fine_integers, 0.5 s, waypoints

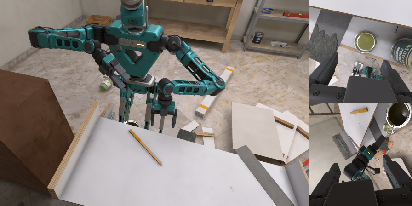R 382 63 336, 31 79 -53, -35 -42 -83, 94. L 394 258 124, 23 5 -97, 17 -99 -1, 94. Camera 976 353 846, -69 -17 -70, -26 96 3
38197,6337,33552,-20531,5781,-1161,9400,39426,25764,12369,-30829,-2636,-3642,9400

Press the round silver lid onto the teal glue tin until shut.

33676,2761,36181,-20830,1265,-1943,9400,43330,25076,4742,-30845,-2655,-3808,9400
